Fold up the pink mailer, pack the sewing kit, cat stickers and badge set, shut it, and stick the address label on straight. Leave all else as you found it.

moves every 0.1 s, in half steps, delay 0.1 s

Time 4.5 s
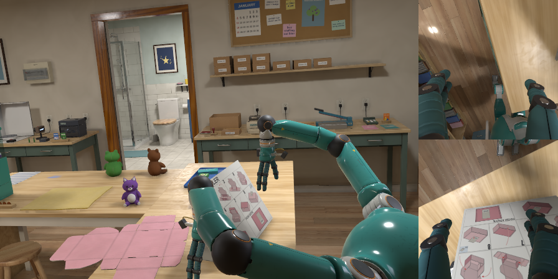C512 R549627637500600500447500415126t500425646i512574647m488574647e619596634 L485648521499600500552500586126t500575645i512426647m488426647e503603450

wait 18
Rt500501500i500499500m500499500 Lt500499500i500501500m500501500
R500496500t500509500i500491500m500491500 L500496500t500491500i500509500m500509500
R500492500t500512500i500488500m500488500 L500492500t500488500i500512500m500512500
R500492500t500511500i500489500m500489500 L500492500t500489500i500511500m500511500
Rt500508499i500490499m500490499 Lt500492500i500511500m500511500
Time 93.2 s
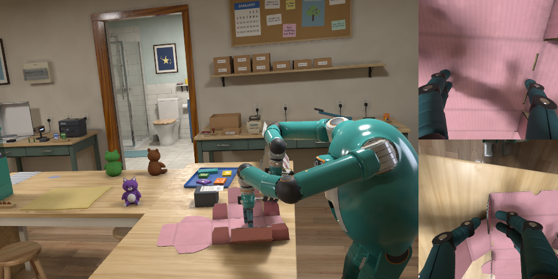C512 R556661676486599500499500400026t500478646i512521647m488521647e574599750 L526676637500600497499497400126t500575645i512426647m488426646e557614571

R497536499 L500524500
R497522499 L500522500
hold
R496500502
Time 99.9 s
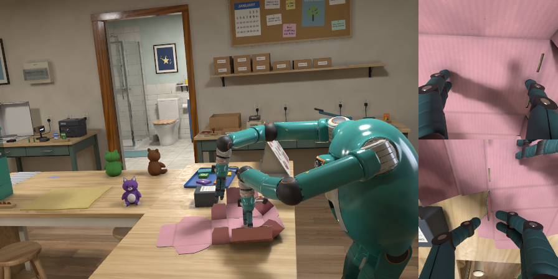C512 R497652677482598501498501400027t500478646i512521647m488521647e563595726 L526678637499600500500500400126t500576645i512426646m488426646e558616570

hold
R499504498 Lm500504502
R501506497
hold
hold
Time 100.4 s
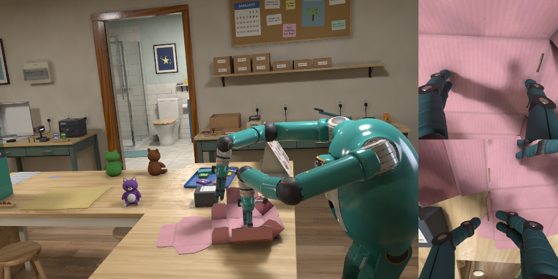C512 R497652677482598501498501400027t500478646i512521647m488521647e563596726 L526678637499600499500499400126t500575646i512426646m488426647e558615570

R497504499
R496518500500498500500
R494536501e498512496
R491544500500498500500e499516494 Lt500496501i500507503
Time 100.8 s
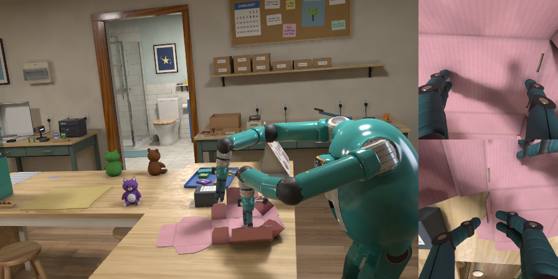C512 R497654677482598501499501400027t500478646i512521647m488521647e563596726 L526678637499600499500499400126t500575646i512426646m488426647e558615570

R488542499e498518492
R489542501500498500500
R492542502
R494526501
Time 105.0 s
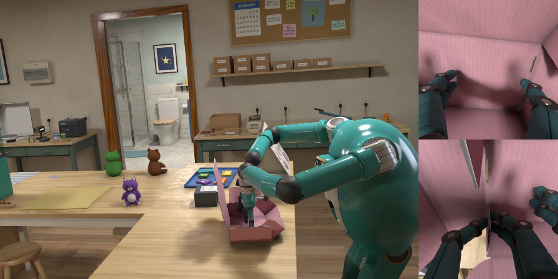C512 R519669676469595500500500400000t500492644i512508647m488506646e570602741 L527672637500600499504499400111t500565646i512438647m488437647e558614570

L509418495501482497500t500493499i500510499m500510499
L508430489505478497500t500494500i500511500m500511500
L509450486509474495500t500494500i500512500m500511500
L507472487510470493500t500493500i500512500m500512500
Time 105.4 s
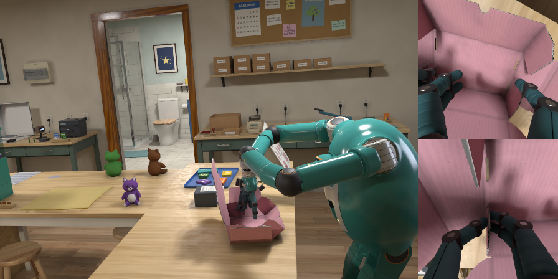C512 R519669676469595500500500400000t500492644i512508647m488506647e570602741 L529655635500600502519502402091t500557645i512449647m488448647e557606566

L504486491513468491500t500492500i500512500m500512500
L502490490513466491500t500492500i500512500m500512500
L503490489513464491500t500491500i500512500m500512500
L505490488513464491500t500491500i500512500m500512500
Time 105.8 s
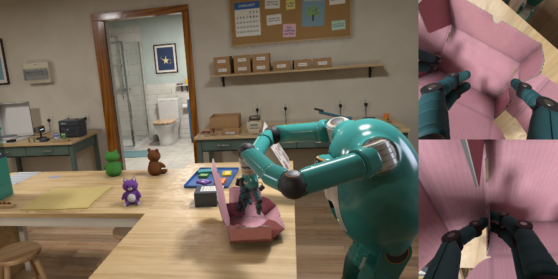C512 R519669676469595500500500400000t500492644i512508647m488506647e570602741 L530651633505599512543509410068t500548645i512463647m488462647e558607561

L505490488515466490500t500491500i500512500m500512500e513504464
L505490488513466491500t500489500i500512500m500512500
L507492487513464491500t500488500i500512500m500512500
Rt500510496 L507492487514466493500t500488500i500507500m500511500
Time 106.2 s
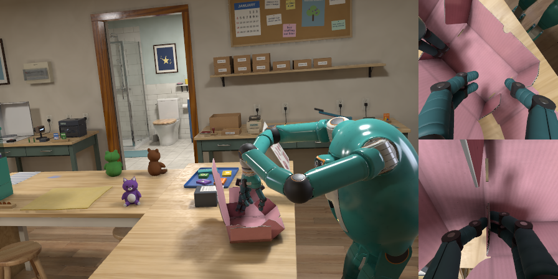C512 R519669676469595500500500400000t500492644i512508647m488506647e570602741 L531649631506597523566514426043t500536645i512477647m488476647e561608553

L504490486516466492500t500488500i500506500m500506500
L504490486515466490500t500488500i500504500m500504500
L506490486513464491500t500491500i500501500m500501500
R501510502 L507490487513464491500t500490497i500510497m500510497
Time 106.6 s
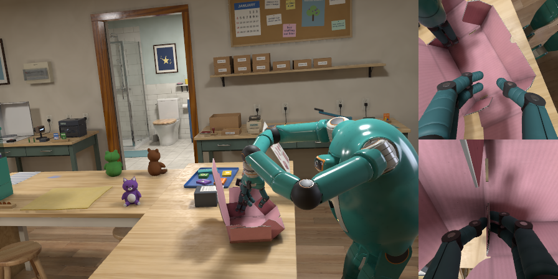C512 R519669676469595500500500400000t500492644i512508647m488506647e570602741 L533646628504593535583516447020t500522646i512484647m488484647e565610546

L507490487513466491500t500497500i500501500m500501500
L507492487513466491500t500494498i500505498m500505498
L507492487514466493500t500488496i500508497m500508497
L505492488514466493500t500500501i500498501m500497501
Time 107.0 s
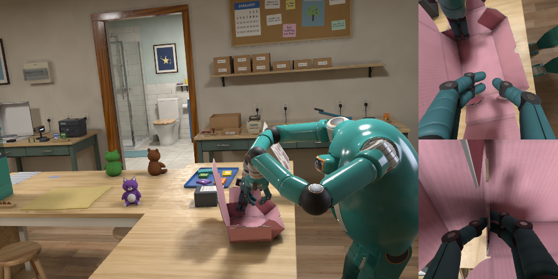C512 R519669676469595500500500400000t500492644i512508647m488506647e570602742 L534644626499589545595515473009t500514644i512489645m488489645e570612538

L507492487513466491500i500495502
L507494487513466491500
L505498488517470493500
L505502488520476496500
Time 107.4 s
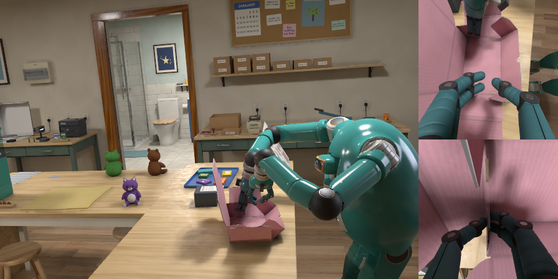C512 R519669676469595500500500400000t500492644i512508647m488506647e570602742 L536642623491584553599511499012t500515645i512486647m488486647e576613531

L504504486525488500500
L503506489531502506500
L503510489534510509500
L502512490535512511500
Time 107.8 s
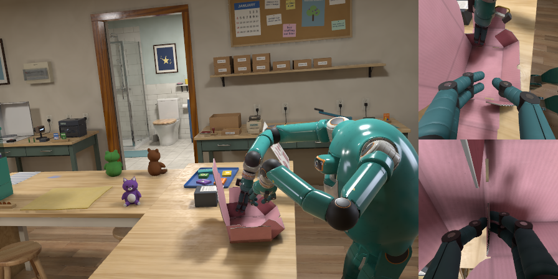C512 R519669676469595500500500400000t500492644i512508647m488506647e570602742 L537642621487572568599512507013t500515645i512485647m488486647e585619524

L501514488534512514500
L502516490536512513500
L502516490535510511500
Ri500487493 L500518491535510511500
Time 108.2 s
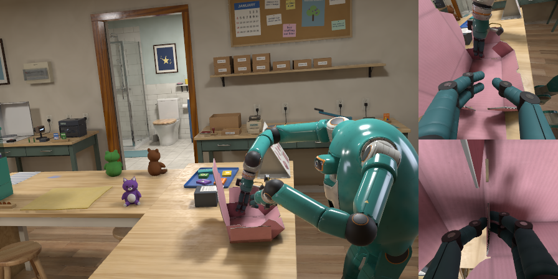C512 R519669676469595500500500400000t500492645i512508647m488506647e570602742 L537645619488550586598520502013t500515645i512485647m488486647e597630520

L500524491530510509500
L500534491520506508500
L501530493512504505500
L501516497
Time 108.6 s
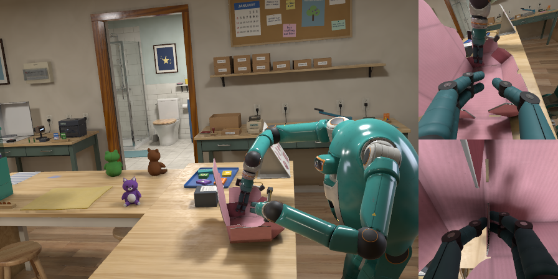C512 R519669676469595500500500400000t500492645i512508646m488506647e570602742 L538650617490532594597526501013t500515645i512485647m488486647e605642523

hold
hold
L506514499499504498500
L512526496499508498500
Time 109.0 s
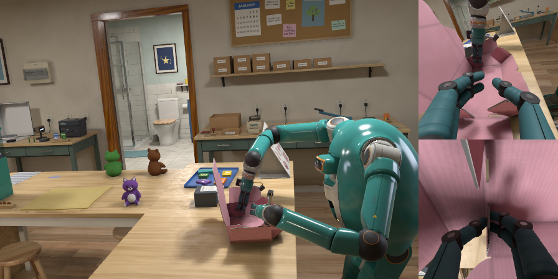C512 R519669676469595500500500400000t500492645i512508646m488506647e570602742 L538651617491531595596527500013t500515645i512485647m488486647e606645524

L510528497500506500500
L500524500
L481514503
L465508503
